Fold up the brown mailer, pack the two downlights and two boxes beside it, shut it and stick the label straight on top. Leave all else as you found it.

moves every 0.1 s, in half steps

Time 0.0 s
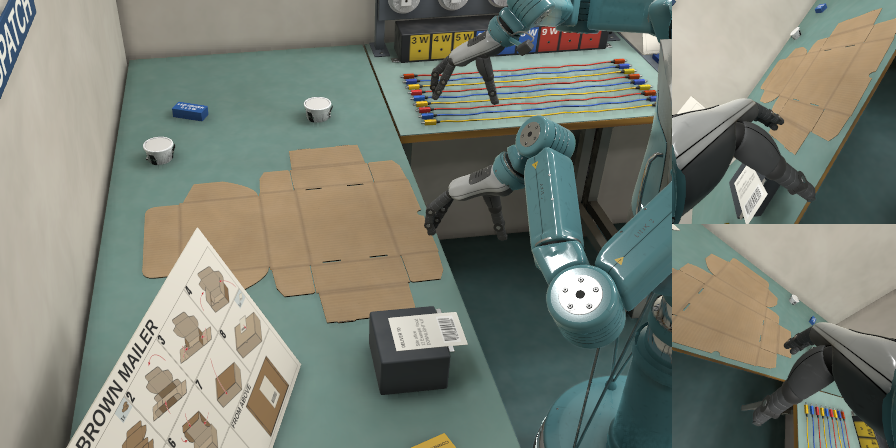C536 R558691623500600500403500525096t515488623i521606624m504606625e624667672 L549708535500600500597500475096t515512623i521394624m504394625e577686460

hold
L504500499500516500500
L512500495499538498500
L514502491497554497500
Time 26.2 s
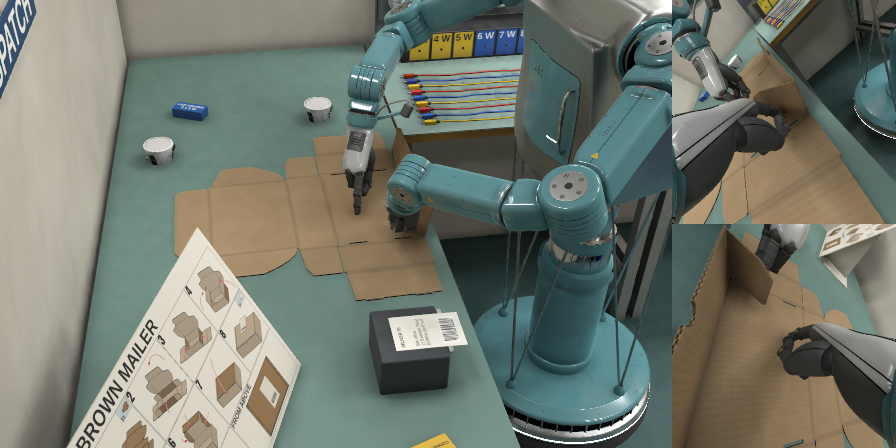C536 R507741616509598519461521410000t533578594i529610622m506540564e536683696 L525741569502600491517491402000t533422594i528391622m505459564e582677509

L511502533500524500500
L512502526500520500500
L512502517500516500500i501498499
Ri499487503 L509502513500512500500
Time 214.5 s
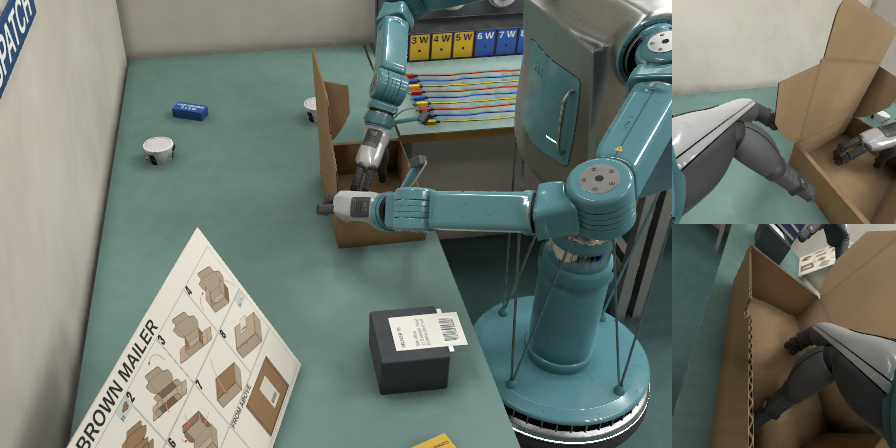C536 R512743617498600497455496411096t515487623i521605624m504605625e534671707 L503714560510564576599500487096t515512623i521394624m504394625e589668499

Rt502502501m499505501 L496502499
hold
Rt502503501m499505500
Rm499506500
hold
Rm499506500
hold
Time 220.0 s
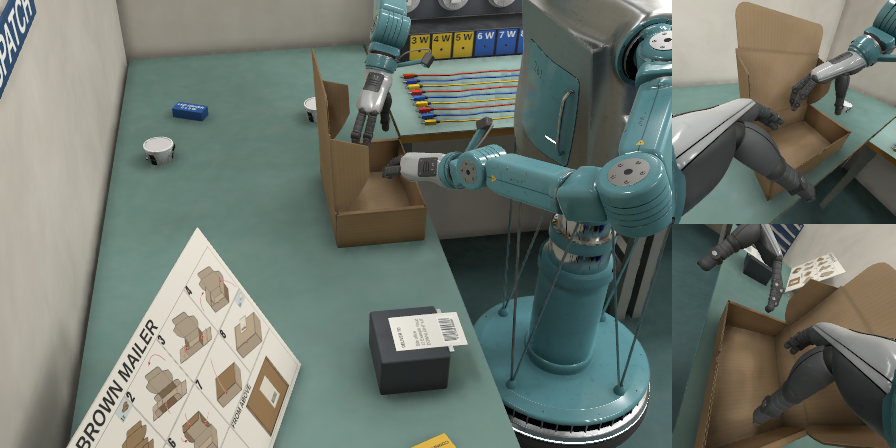C536 R514712620500600500454500411096t515489623i521605624m504606625e533653713 L534710583511568572599502483096t515512623i521395624m504394625e598659491

R557502604t500503501i500497501m500496500 L499496436459534525500t500489501i500516501m500512500
R559502607 L501498436457534525500t500485501i500513500m500513500
R554502608 L501498436457534525500t500487500i500505500m500513500
R542502609 L503500437457536525500t500496500i500504500m500502500
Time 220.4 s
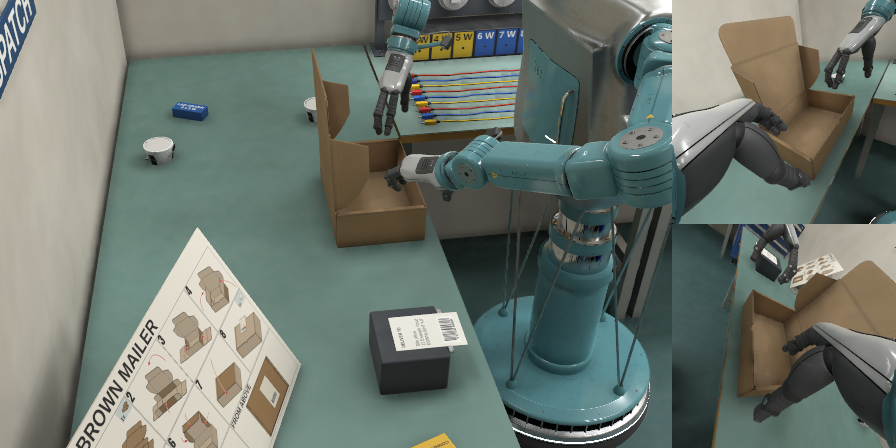C536 R526712643500600500454500411094t515491624i521598627m504603625e552651735 L534711568511588546590511458071t515496624i521411625m504409625e600647489

R497502600 L502500439459536525500t501483500i500513500m500506500
R447502586 L502500439459534525500t500498500i500501500m500501500
R407502564 L501502436457534525500t500486499i500507500m500506500
R389502543502502500500 L501502436458534523500t499505500i500495500m500501500
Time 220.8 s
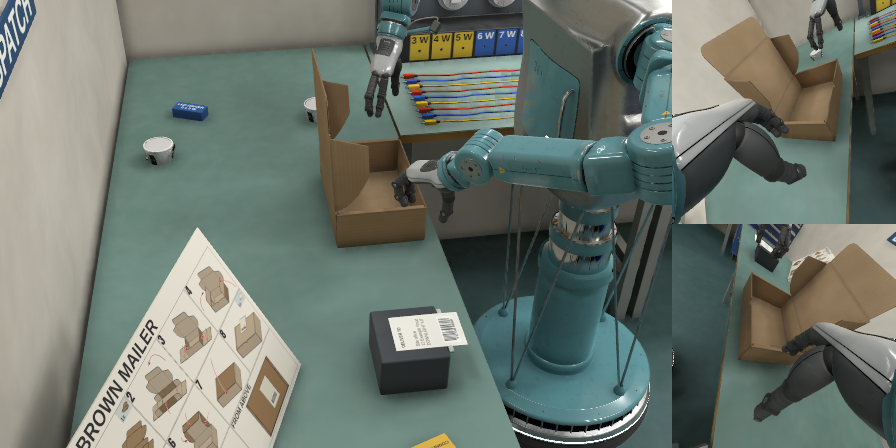C536 R518712661500600500454500411093t515491624i521597627m504602625e565648743 L534711553500599515574510433057t515487624i521417625m504413625e604645487

R383502534506510508500 L502502439458534523500
R381500531511518513500e457496475 L504504441461532524500t500508500
R384502530513522515500 L503502464476520515500
R382500529512524517500
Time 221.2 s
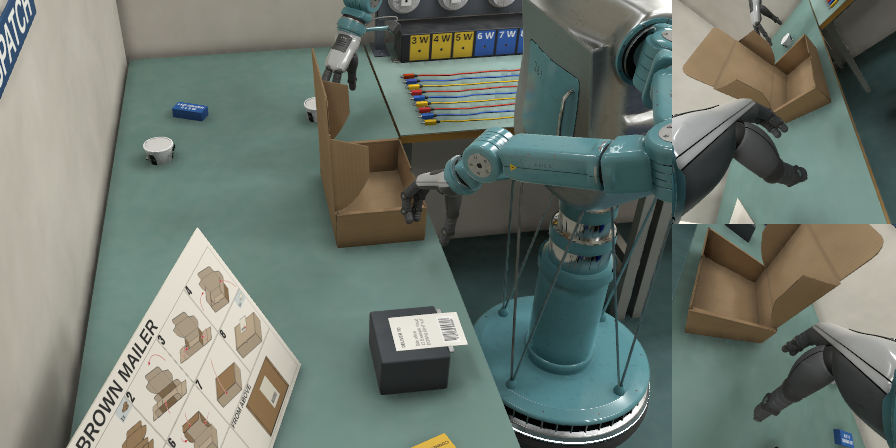C536 R492712669494600506445502417093t515491624i521597627m504602625e555648738 L534711541486599491557501418064t515492624i521414625m504413625e609644485

R384502530512524517500
R384502530514524518500 L500500500500500500500
R384502530515522516500
R384502530513522515500e447502448
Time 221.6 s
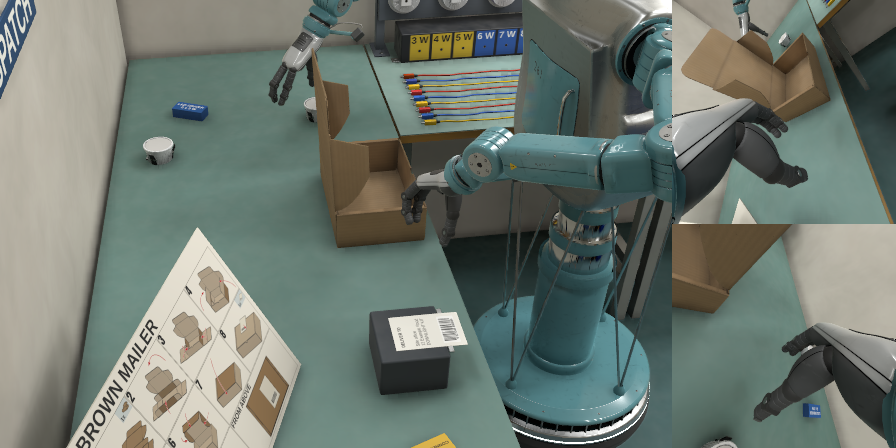C536 R467713676485597517431502428093t515492624i521597627m504602625e545650729 L534711541485598490557500418064t515493624i521414625m504413625e609644485

R391502527512522517500e451500447
R406500523511520515500
R443500513508512510500
hold
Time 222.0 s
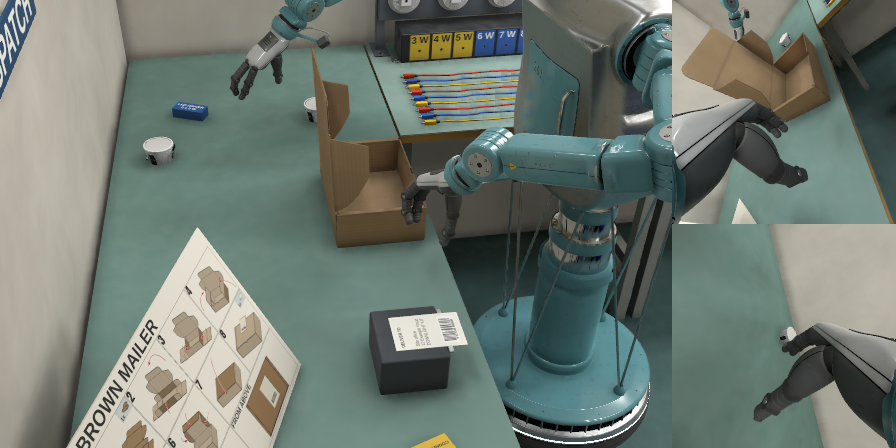C536 R448713681480594526422501437093t515492624i521597627m504602625e537650720 L533711541485598490557500418064t515493624i521414625m504413625e609644485

hold
hold
B504498502
B514494507
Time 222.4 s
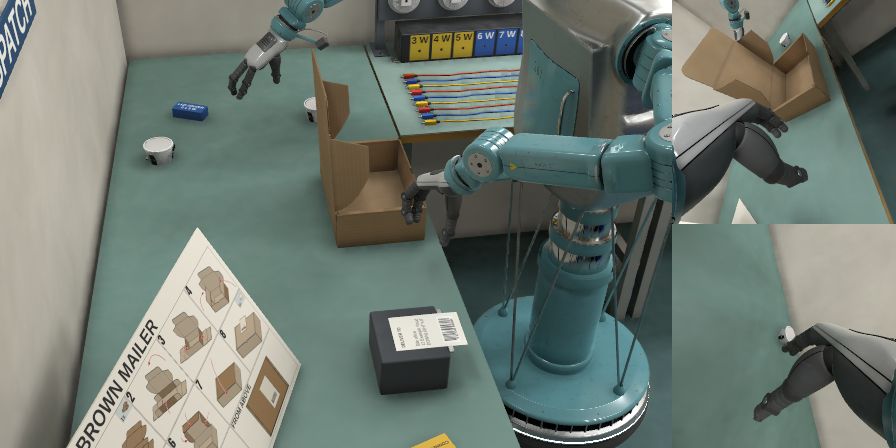C536 R448712681479594527422500437093t515492624i521597627m504602625e536650720 L533711541485598490557500418064t515493624i521414625m504413625e609644486

L498502501 B527488514
B539483520
B548480524
B551479525
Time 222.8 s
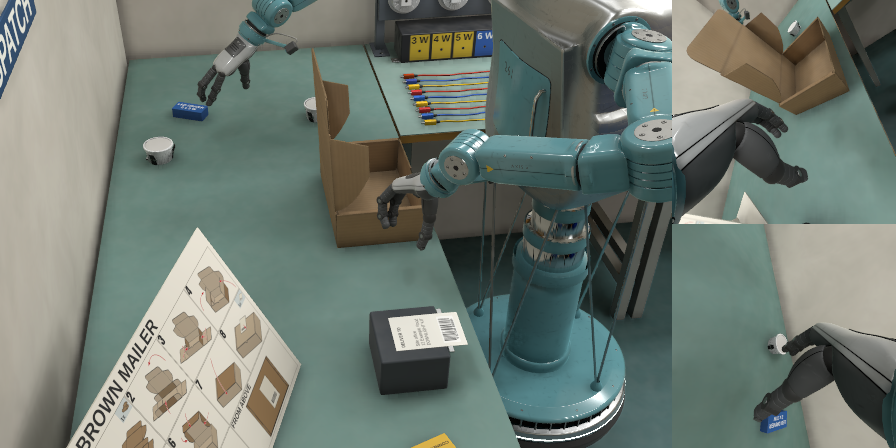C536 R427713673477594526426500433093t515492624i521597627m504602625e514650716 L521711538486598489561500421064t515493624i521414625m504413625e599644487

R498500500 B548479524
B540482521
B529487515
B516493508
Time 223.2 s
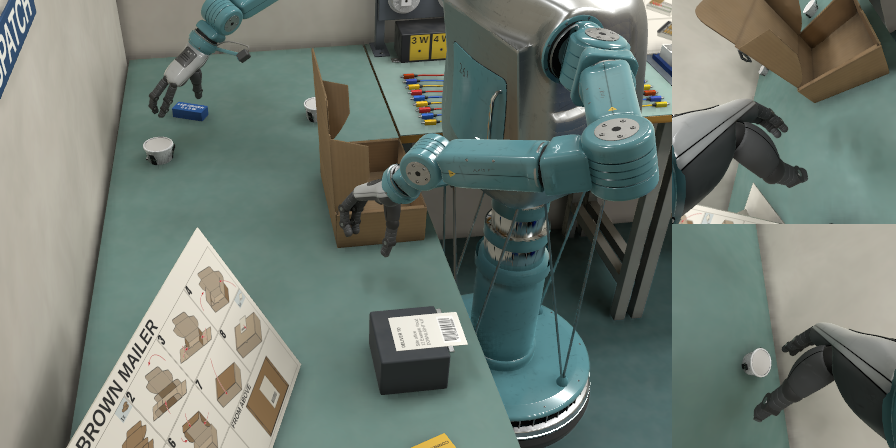C536 R404713663476594524430500429093t515492624i521597627m504602625e488650711 L506712534487598489566500425064t515493624i521414625m504413625e588644488

hold
hold
hold
hold
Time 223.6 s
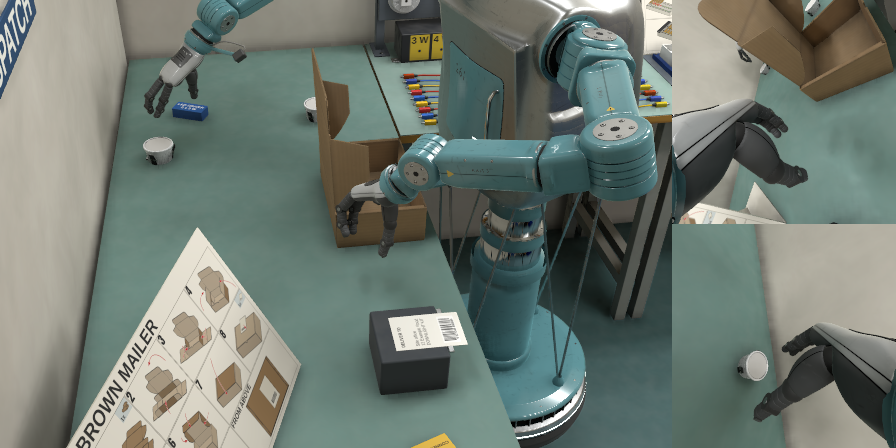C536 R404712662475594524430500428093t515492624i521597627m504602625e486650711 L506711533487598489567500425064t515493624i521414625m504413625e588644488

hold
hold
hold
hold
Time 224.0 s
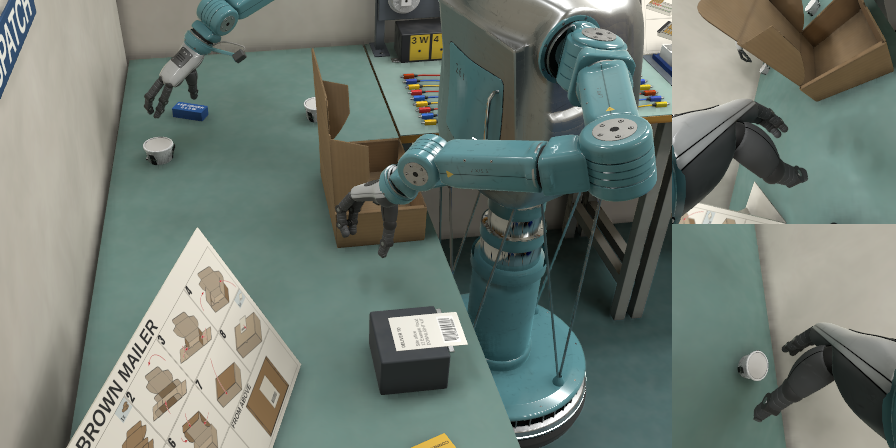C536 R403713662475594524430500428093t515492624i521597627m504602625e486650711 L506711533487598489567500425064t515493624i521414625m504413625e588644488

R500498500e500504502 L500498500e502504499
Re499508506 Le503510497
Re498512508 Le503514497
Re498516508 Le503518495
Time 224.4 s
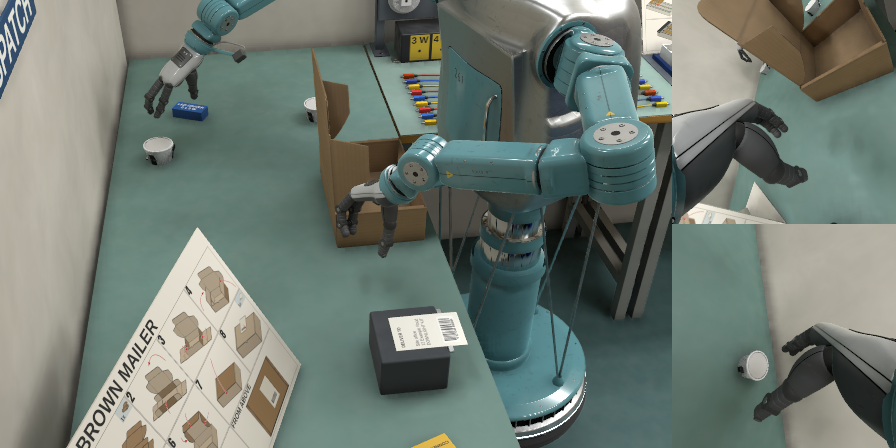C536 R403713662476594524430500428093t515492624i521597627m504602625e486652712 L506711533487598489567500425064t515493624i521414625m504413625e588646487

R500496500e498518510 Le505522495
Re498522510 Le503528495
Re498526510 Le503530495
Re496526509 L500498500e503528495
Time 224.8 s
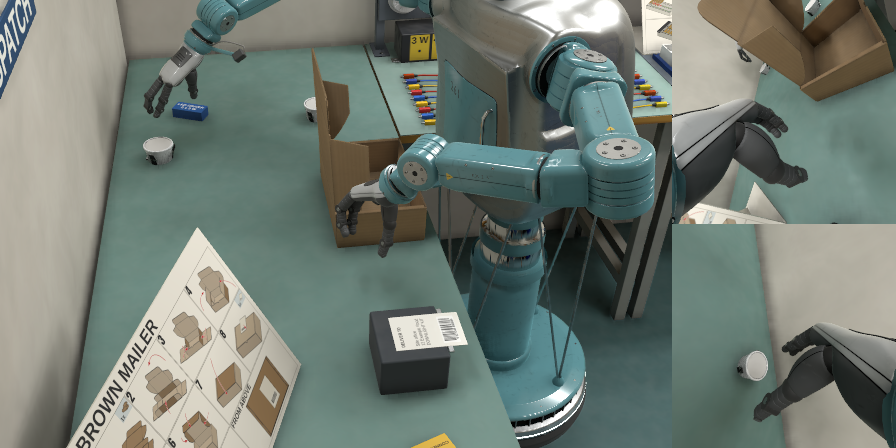C536 R403712662475594524430500428093t515492624i521597627m504602625e486656714 L506711533487598488567500425064t515493624i521414625m504413625e589651486

Re496528509 Le501530494
Re496528509 Le501532494
Re496530509 Le499534494
Re494532507 Le499536494
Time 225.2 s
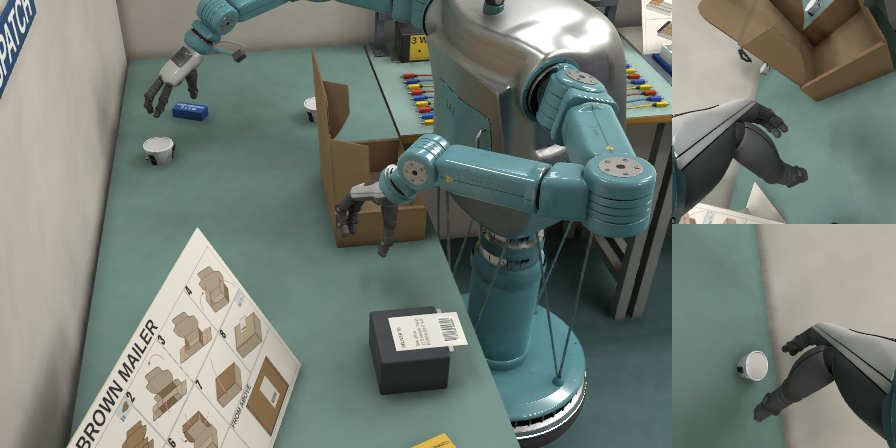C536 R403712662475594524430500428093t515492624i521597627m504602625e485663716 L506711533487598488567500425064t515493624i521414625m504413625e589658485

R498500500e495530505 Le497532495
Re495524505 L498500500e497524495
R500500500 Le499520496
R500504500e498516501 L500502500e499516498
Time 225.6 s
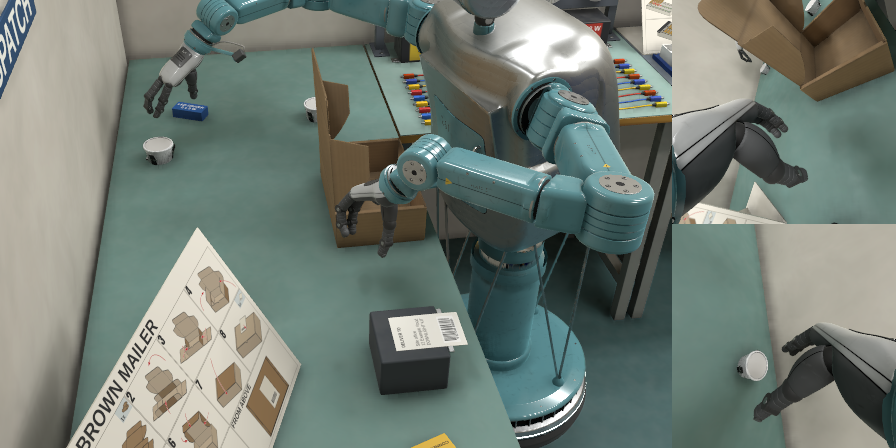C536 R403713662476594524430500428093t515492624i521597627m504602625e484668717 L506711533487598488567500426064t515493624i521414625m504413625e589664484

Re498512501 Le498510500
hold
hold
hold
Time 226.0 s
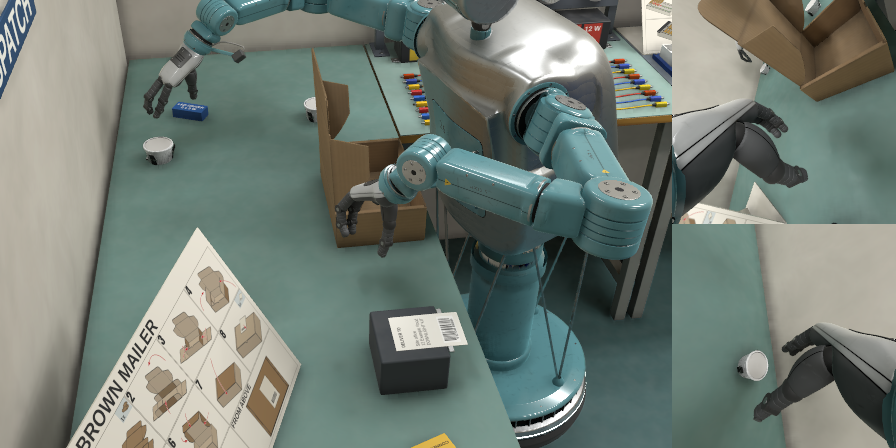C536 R403713662476594524430500428093t515492624i521597627m504602625e484669717 L506711533487598488567500425064t515493624i521414625m504413625e588665483

L500502500
hold
R497502497
R468508486
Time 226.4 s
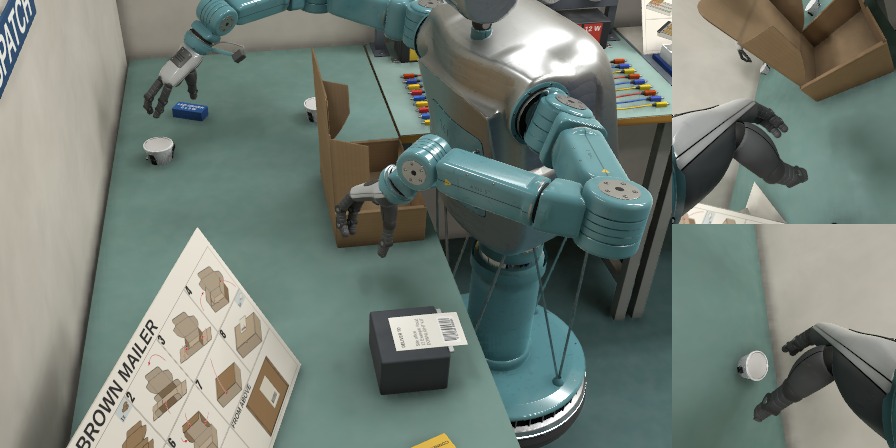C536 R403713662476594524430500428093t515492624i521597627m504602625e483669717 L506711533487598488567500425064t515493624i521414625m504413625e588665483

R436518474
R440546475
R464566485
R486550497
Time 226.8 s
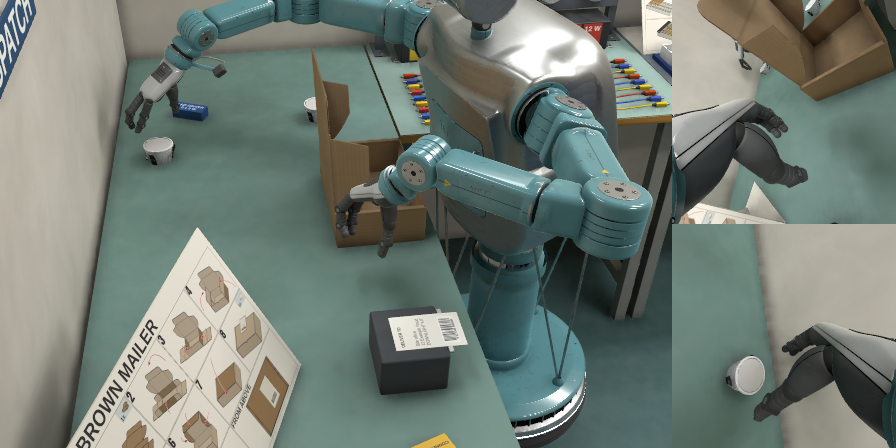C536 R392721657476594524430501428093t515492624i521597627m504602625e477673707 L506711533487598488567500425064t515493624i521414625m504413625e588665483

R496520499
hold
hold
hold
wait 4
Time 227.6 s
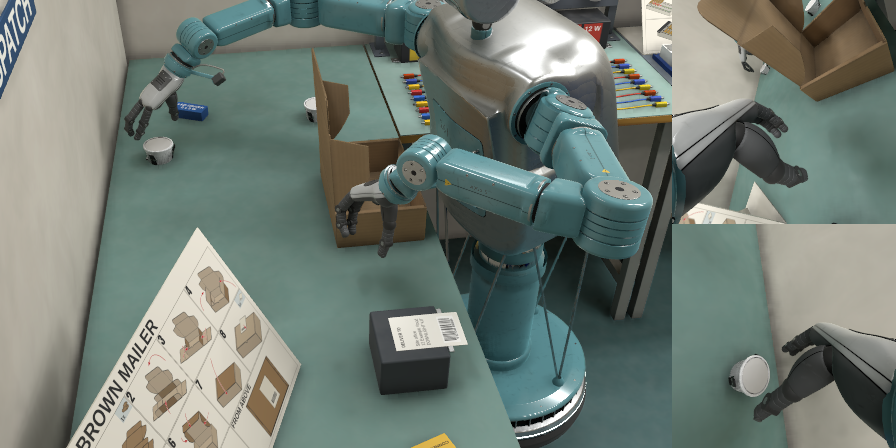C536 R392724657476594524430500428093t515492624i521597627m504602625e477674707 L506711533487598488567500425064t515493624i521414625m504413625e588665483

R502530500
R502558500
R501560502
R500546500
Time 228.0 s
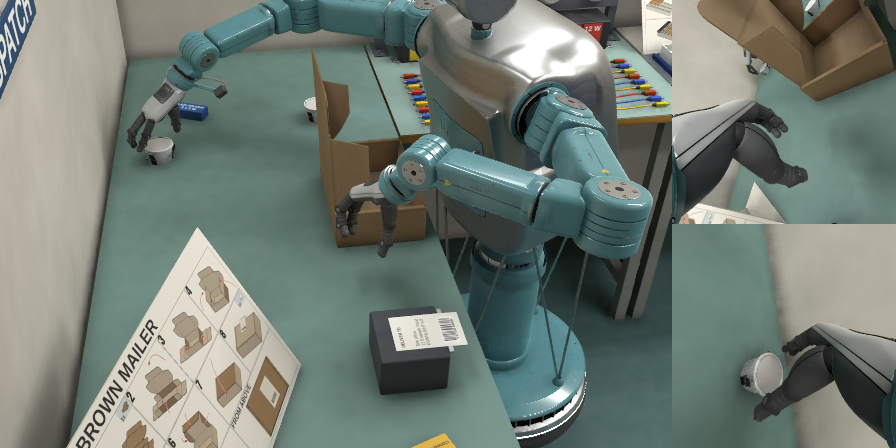C536 R392733657476594524430500428093t515492624i521597627m504602625e477677707 L506711533487598488567500425064t515493624i521414625m504413625e588665483

R500538500e498508493
R500536500
R500522498
hold
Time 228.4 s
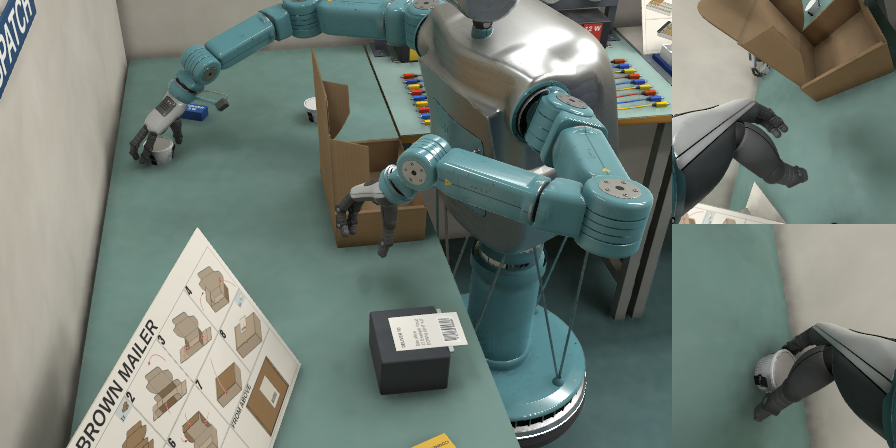C536 R392740657476594524430500428093t515492624i521597627m504602625e476679706 L506711533487598488567500425064t515493624i521414625m504413625e588665483

R500500500
hold
Rt500503500m500497500
Rt500505500i500502499m500495500
Rm500495500
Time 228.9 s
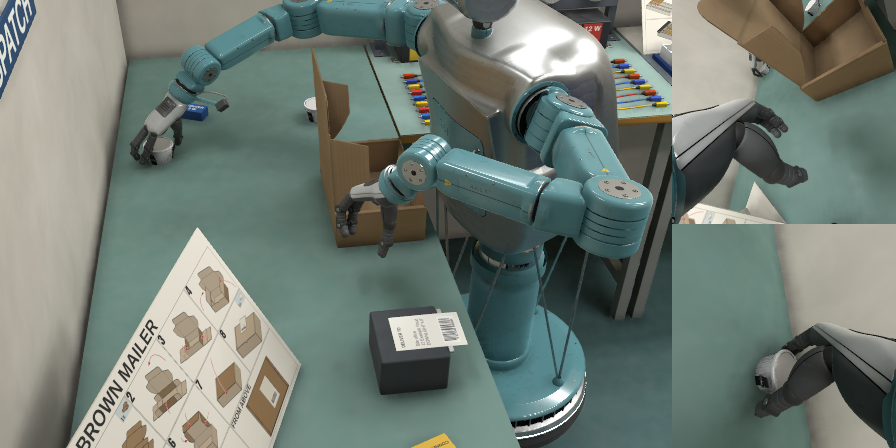C536 R392740657475594524430500428087t515496624i521596627m504599625e476679706 L506711533487598488567500425064t515493624i521414625m504413625e588665483

Rt500504500m500495500
Rt500505500m500495500
Rt500505500m500495500
Rt500505500i501509498m500495500
Rt500505500m500495500
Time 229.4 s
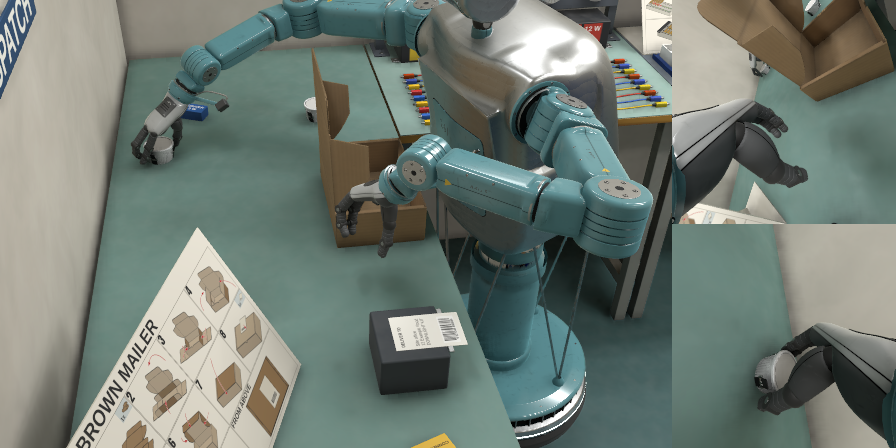C536 R392740657475594524430500428077t515502624i521597627m504592625e476679706 L506711533487598488567500425064t515493624i521414625m504413625e588665483

Rt500505500m500495500
Rt500505500m500495500
Rt500504500i500502499m500495500
Rt500504500m500495500
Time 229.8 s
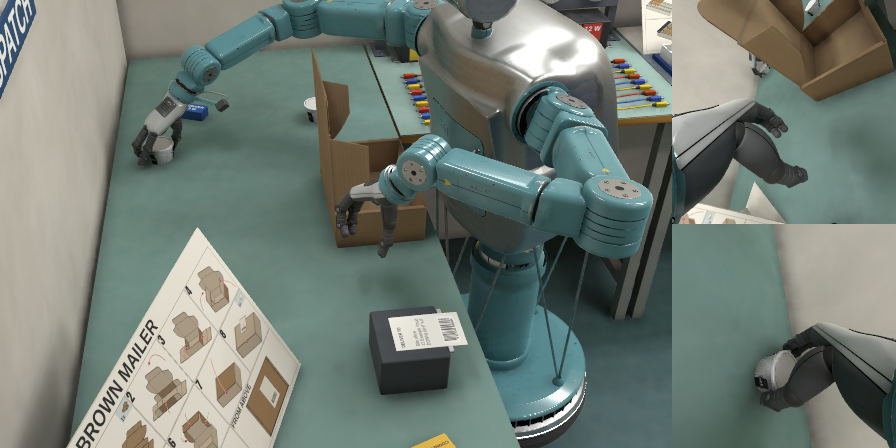C536 R392740657475594524430500428071t515508624i521602626m504585625e476679706 L506711533487598488567500425064t515493624i521414625m504413625e588665483

Rt500504500m500495500
Rt500504500m500495500
Rt500504500m500495500
Rt500502500i500502499m500499500
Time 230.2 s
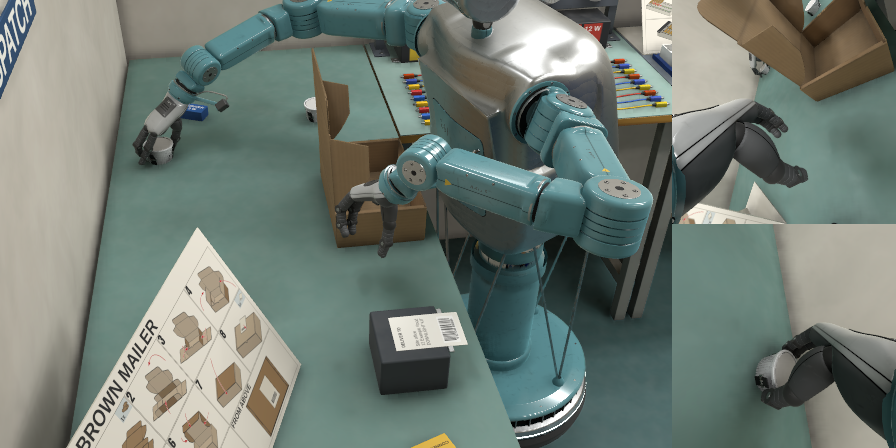C536 R392740657475594524430500428065t516510624i521599626m504581625e476679706 L506711533487598488567500425064t515493624i521414625m504413625e588665483

Rt500507500i500499501m500499500
Rt500513499i500496501m500497499
R500498500m500496499
R500488500i500496501m500492499
